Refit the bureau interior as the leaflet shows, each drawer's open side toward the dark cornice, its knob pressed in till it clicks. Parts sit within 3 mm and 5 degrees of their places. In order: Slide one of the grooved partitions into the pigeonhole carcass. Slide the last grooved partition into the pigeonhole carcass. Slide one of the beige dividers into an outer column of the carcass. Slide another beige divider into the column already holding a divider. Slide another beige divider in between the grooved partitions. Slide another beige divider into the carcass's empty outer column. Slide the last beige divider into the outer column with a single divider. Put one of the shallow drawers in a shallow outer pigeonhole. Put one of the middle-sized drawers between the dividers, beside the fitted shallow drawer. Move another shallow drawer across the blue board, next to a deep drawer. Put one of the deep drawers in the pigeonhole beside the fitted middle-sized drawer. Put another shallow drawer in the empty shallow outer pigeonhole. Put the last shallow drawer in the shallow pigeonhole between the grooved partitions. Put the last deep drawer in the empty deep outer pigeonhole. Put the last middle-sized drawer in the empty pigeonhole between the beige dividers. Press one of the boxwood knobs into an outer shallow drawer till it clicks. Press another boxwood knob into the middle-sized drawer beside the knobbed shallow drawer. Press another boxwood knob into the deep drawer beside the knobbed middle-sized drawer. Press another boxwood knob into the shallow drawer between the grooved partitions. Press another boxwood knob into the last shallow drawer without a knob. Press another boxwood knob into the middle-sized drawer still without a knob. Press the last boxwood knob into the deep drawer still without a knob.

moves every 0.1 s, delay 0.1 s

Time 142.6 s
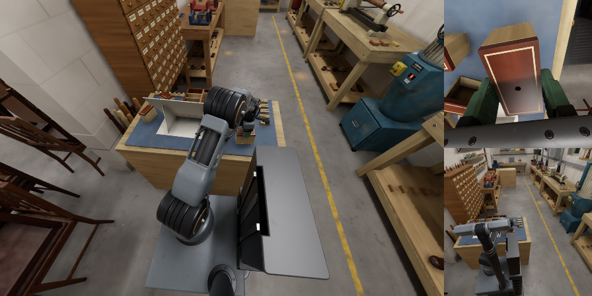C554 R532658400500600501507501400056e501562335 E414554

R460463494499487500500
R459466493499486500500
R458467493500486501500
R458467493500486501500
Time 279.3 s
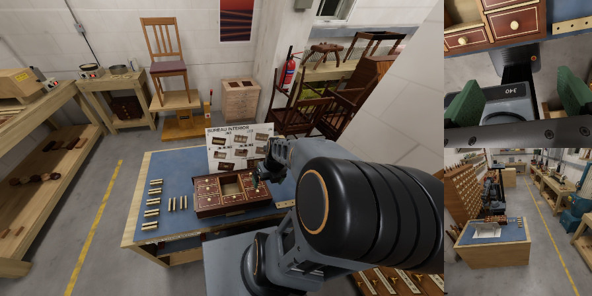C544 R547633341500600499598500518094e536536272 E489544

hold
hold
hold
hold
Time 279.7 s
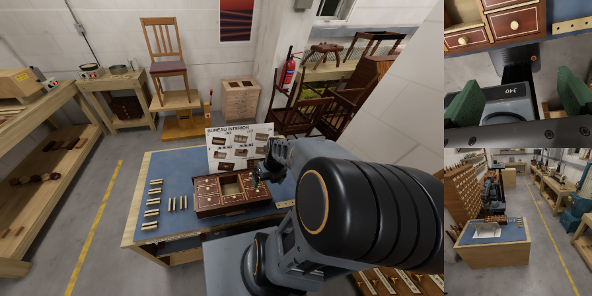C544 R547633341500600499598500518094e536536272 E489544

done
